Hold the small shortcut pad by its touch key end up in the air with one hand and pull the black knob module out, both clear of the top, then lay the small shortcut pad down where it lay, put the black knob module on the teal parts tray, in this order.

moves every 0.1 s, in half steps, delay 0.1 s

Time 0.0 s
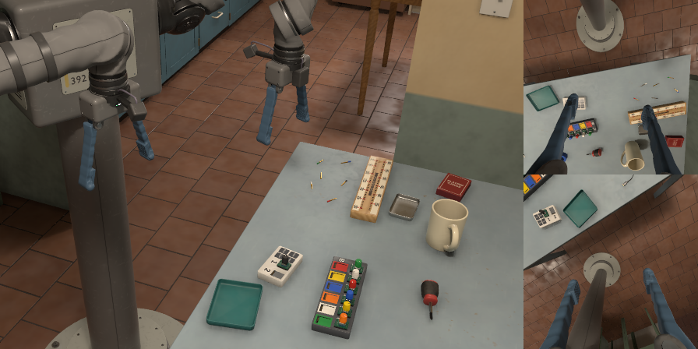C534 R442667499500600500435500424124e368613461 L521678560500600500565500576124e537587638

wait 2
L507500502500496500500
L515498505497490500500
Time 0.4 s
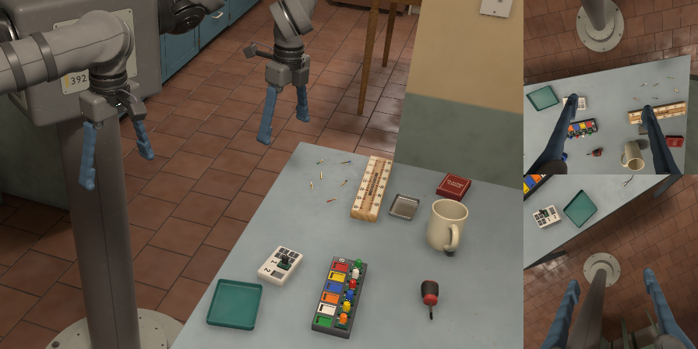C534 R442667499500600500435500424124e368613461 L521678560500600500565500576124e537587638

L526496509496484498500e497504527
L535496512493476498500e495504534
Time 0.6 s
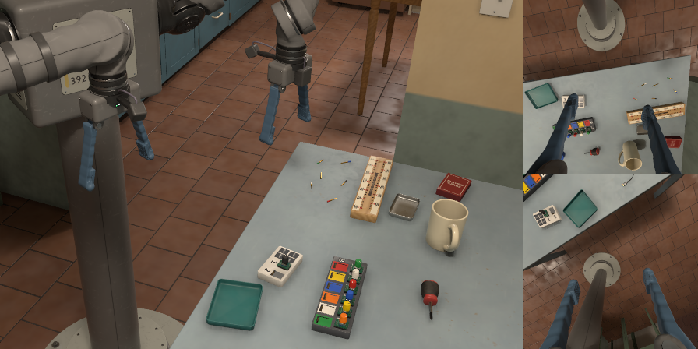C534 R442667499500600500435500424124e368613461 L523677561500600499562501578124e537588639

L544496517492470499500e493506543
L552496521490462501500e492512552
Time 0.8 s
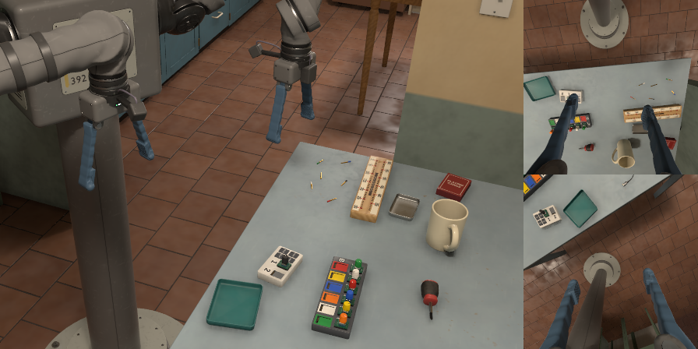C534 R442667499500600500435500424124e368613461 L526677562501600497556502583124e537588642

L559496526489458502500e493518559
L565500529489452502500e491524563
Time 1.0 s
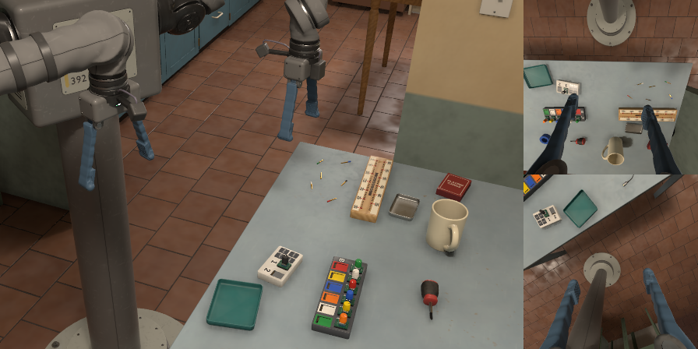C534 R442667499500600500435500424124e368613461 L531677564501600494545505589124e536589647

L566504533485448505500e491532569
L565510536484444506500e489542570
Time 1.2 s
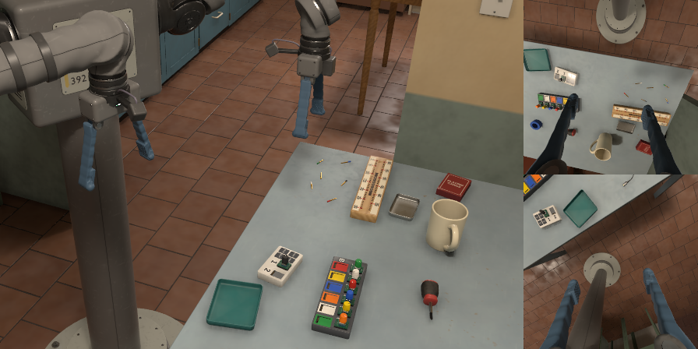C534 R442667499500600500435500424124e368613461 L537677567501599490531509595124e535591653

L564518534482440510500e489552570
L559526531482440513500e491560566
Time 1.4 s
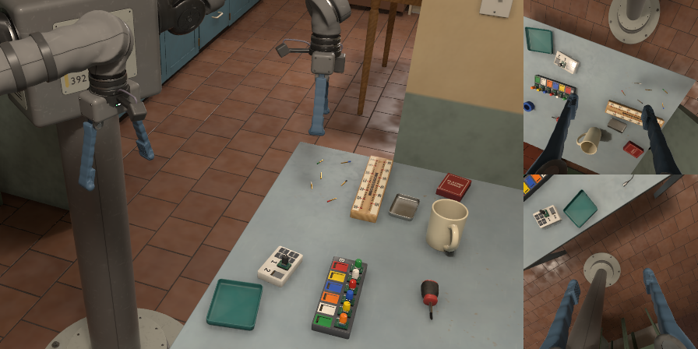C534 R442667499500600500435500424124e368613461 L543677570501599484513515598124e534595660

L552534526482440516500e493570559
L543544519482440519500e495580552
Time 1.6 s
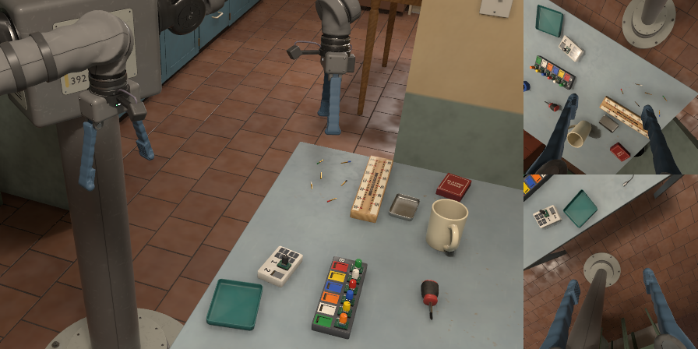C534 R442667499500600500435500424124e368613461 L549680573500598478493522597124e533601666

L533552508483442523500e497588542
L523560493483446526500e502594530
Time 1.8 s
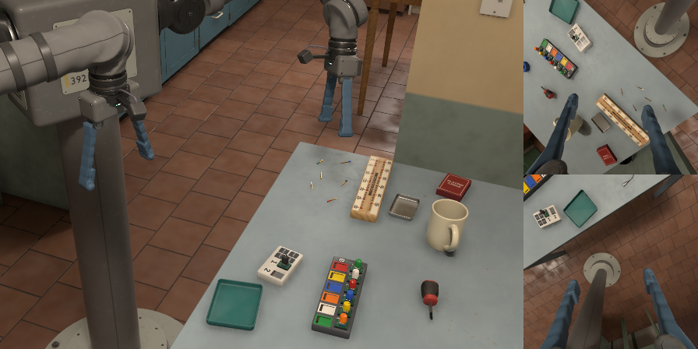C534 R442667499500600500435500424124e368613461 L553684575498596472473526593124e533608672

L511564480482450529500e504598517
L500568463484452530500e508600503
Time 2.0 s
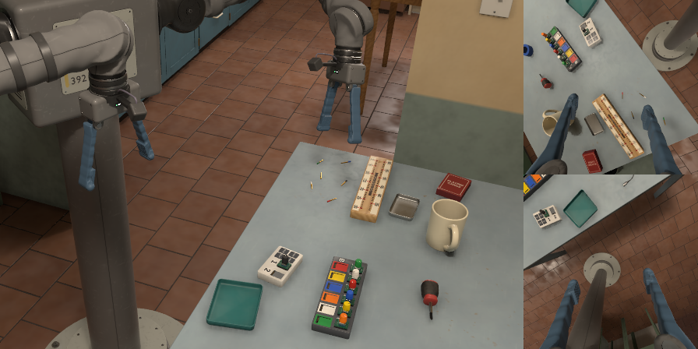C534 R442667499500600500435500424124e368613461 L555690574495594466455528585124e533617675

L488568447485458532500e512598487
L478566432489462530500e518594471
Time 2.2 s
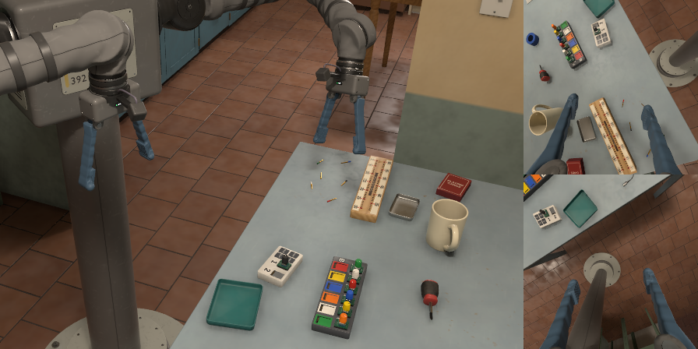C534 R442667499500600500435500424124e368613461 L554696570491591460440527576124e534626676

L469562421491468529500e520586456
L460556411492474528500e522576446
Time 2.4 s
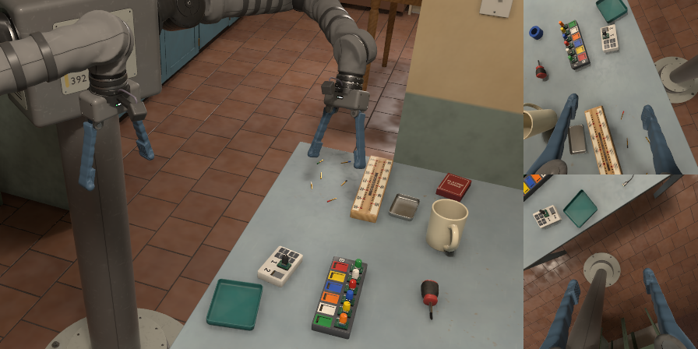C534 R442667499500600500435500424124e368613461 L552702564487589456430523567124e535635673

L454550405494478526500e523566435
L449542401497482524500e525554428
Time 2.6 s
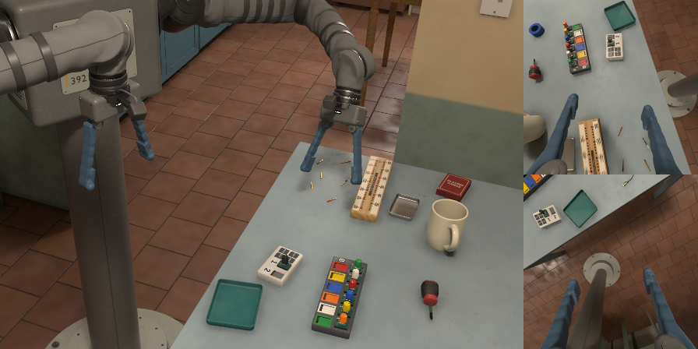C534 R442667499500600500435500424124e368613461 L548707556482586453423518561124e537643668

L447534403499486520500e524542424
L446528407500488516500e523532422
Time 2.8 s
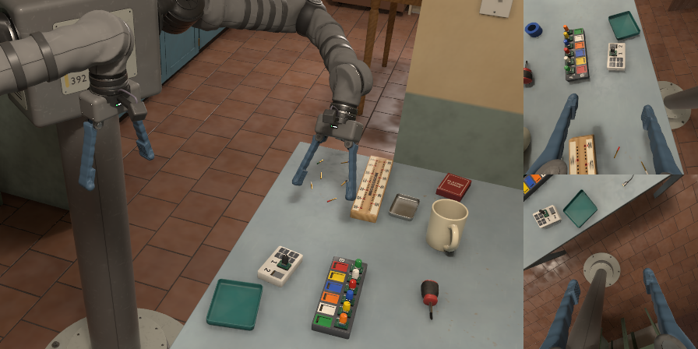C534 R442667499500600500435500424124e368613461 L544711547478584451418512556124e540648662

L447522411502490514500e521522421
L451518418504492510500e520512422
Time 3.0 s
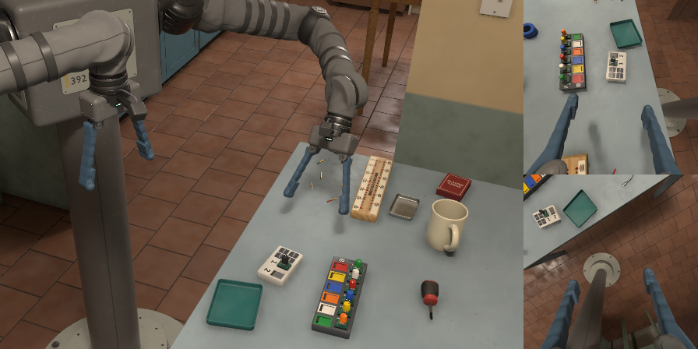C534 R442667499500600500435500424124e368613461 L539714538476583450416507553124e542651654

L454512426504496507500e518504426
L461510436504496505500e513498433
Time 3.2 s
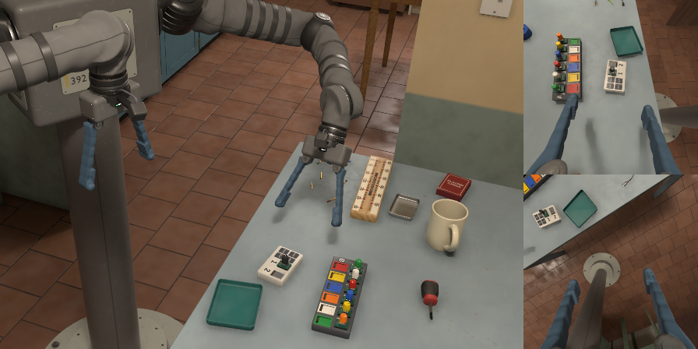C534 R442667499500600500435500424124e368613461 L534715531474583451414504552124e544653647

L464506446505496503500e511494440
L469504455e509492450
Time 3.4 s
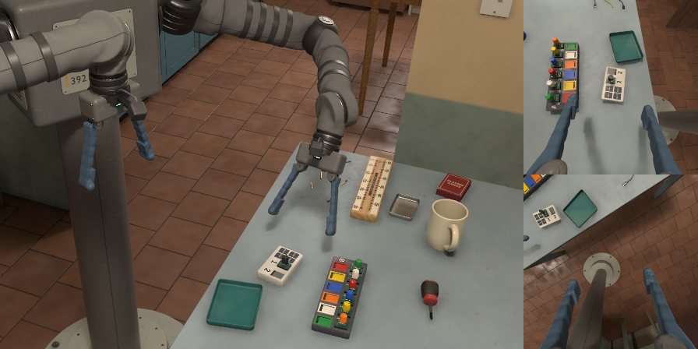C534 R442667499500600500435500424124e368613461 L531716525473584452414501551124e545653640

L476502463503498500500e507492457
L484502472e505492466
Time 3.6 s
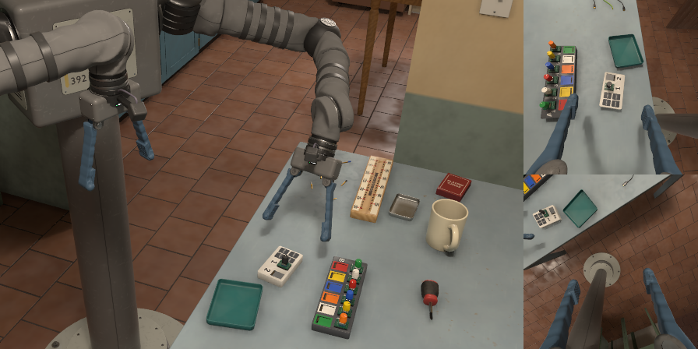C534 R442667499500600500435500424124e368613461 L528716521473584453413500550124e546652635

L489502481503498500500e503494476
L492500488e503496485
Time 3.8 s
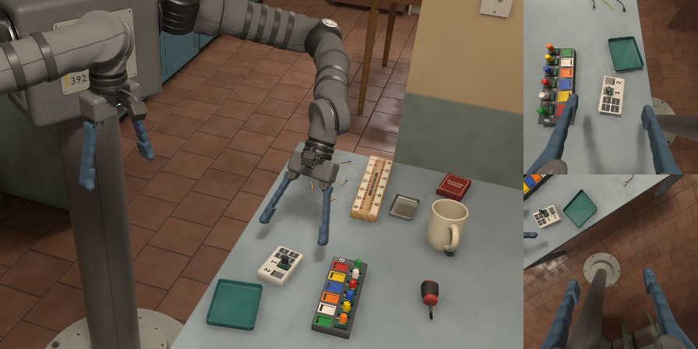C534 R442667499500600500435500424124e368613461 L527717518474584453413500549124e547652632

hold
hold
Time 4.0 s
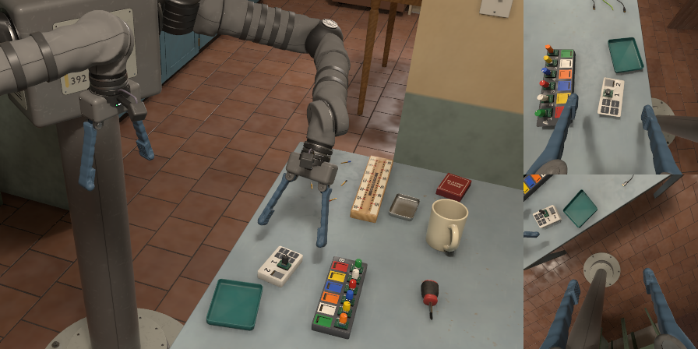C534 R442667499500600500435500424124e368613461 L526717517474585454413500549124e547651630

hold
R523508502499494496469 L497512497500500500462
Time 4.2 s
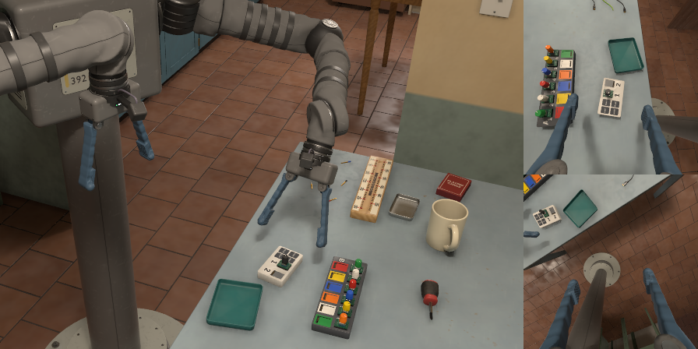C534 R442667499500600500435500424124e368613461 L526717517474585454413500549124e547651630

R549516505498486489460 L495526494
R584528509496476483460 L490544488
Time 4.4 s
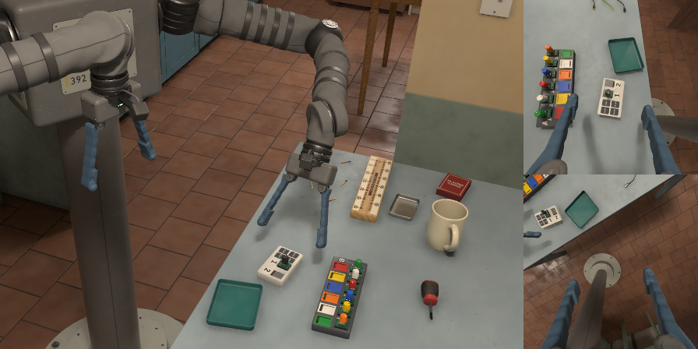C534 R444668499502600500436501423124e369614461 L526718517474585454413500549124e547651630

R609536509495470476460 L487554485499502498500
R624540512494466471460 L487558485
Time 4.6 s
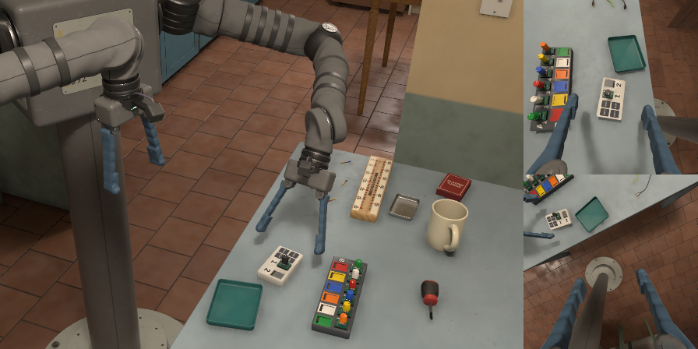C534 R452670500507600499443503418087e373615461 L525722516474585454413500549124e546653629

R624540512494466471460 L492550488
R605534512495472476466 L493536492
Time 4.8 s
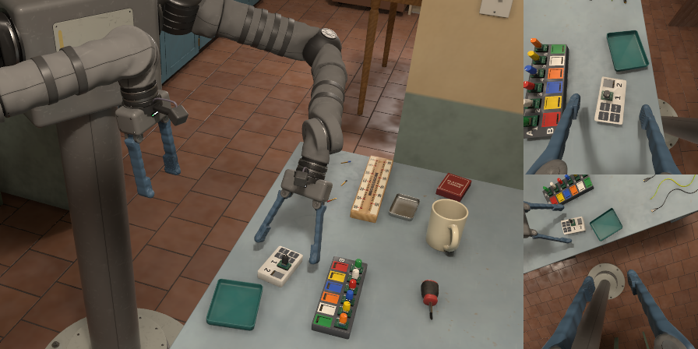C534 R463674501516599498452506412053e379618462 L523727514474585454413500550106e546656627

R582526509496478480500e536538505 L497524497
R548514503 L499512498
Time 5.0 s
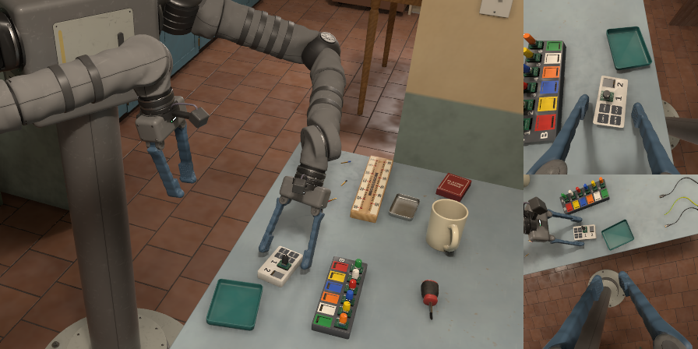C534 R473677502523597498461508408032e385621462 L523730514474585454413500550086e545657625

R520506501499494493500
hold
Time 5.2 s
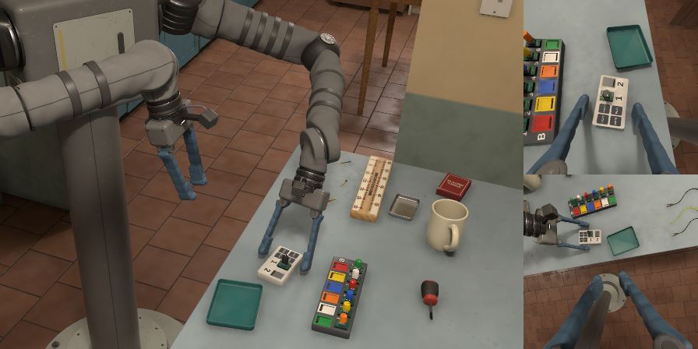C534 R477678502526597499464508407032e387624463 L523731514474585454413500550086e545658625

R500500500 L500500500500500500460
L500500500500500500460
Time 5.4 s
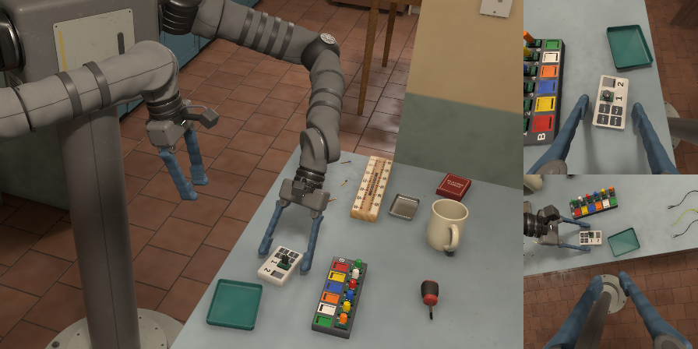C534 R477678502527596499465509407032e387624463 L523731514474585454413500550086e545658625

L500500500500500500460
L500500500500500500460
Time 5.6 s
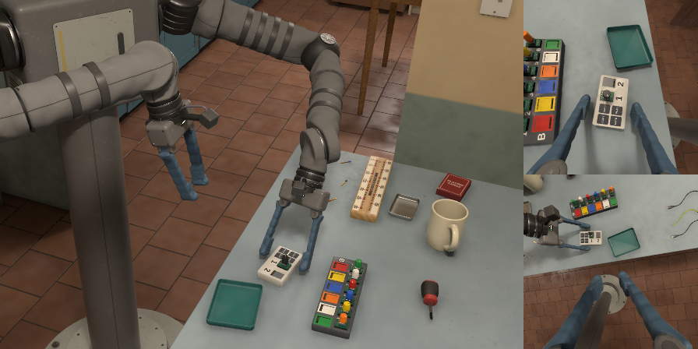C534 R477678502527596499465509407032e387625463 L523731514474585454413500550070e545658625

L500500500500500500460
L500500500500500500490
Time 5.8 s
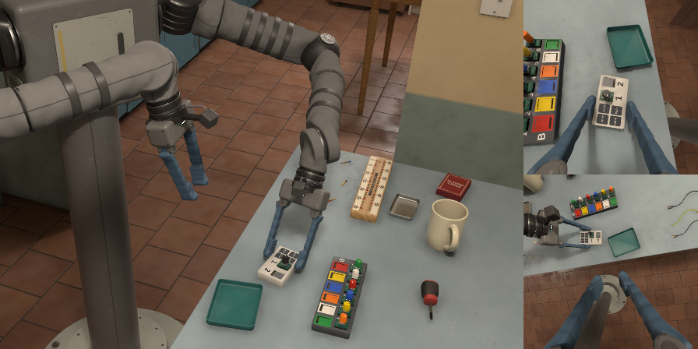C534 R477678502527596499465509407032e387625463 L523731514474585454413500550059e545658625

L500500500500500500490
L500500500500500500490
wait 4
R511504501499496496500 L500490500
R525508502498490491500 L500478500
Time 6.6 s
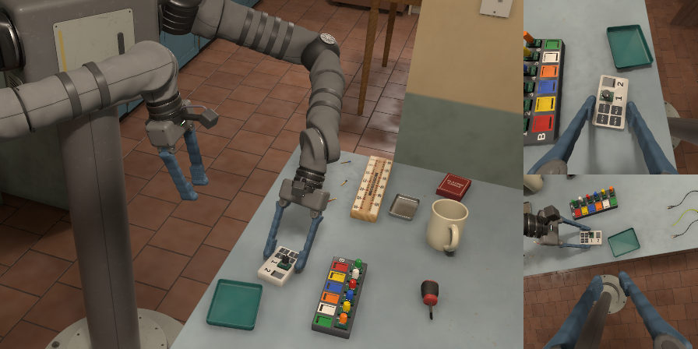C534 R477678502527596499465509407032e387625463 L523731514474585454413501550059e545658625

R546514505497482487500 L500460500
R565520507496476480500 L500448500
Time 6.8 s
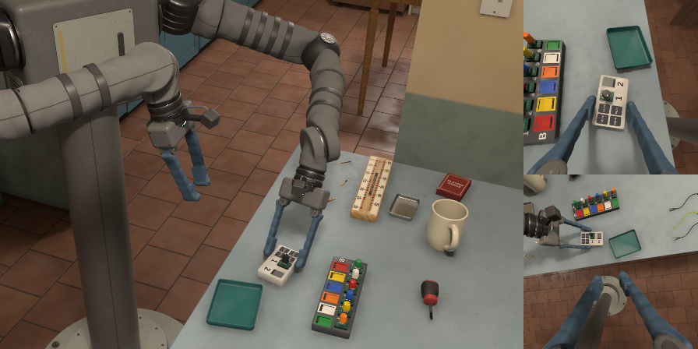C534 R479679503529596499467509406032e388625463 L523730514474585454413501550059e545658625

R579524508495470476500 L500442500
R586528510495466473500 L500446500
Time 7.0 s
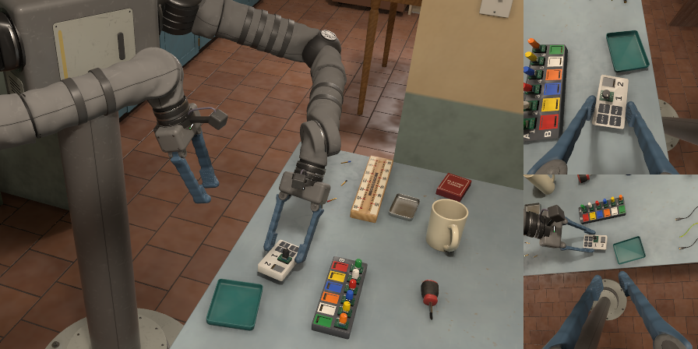C534 R484680503534594500475509404032e389628463 L523726514474585454413501550059e546656626

R590528509494466471500 L500450500
R590528509494466471500e521532509 L500454500
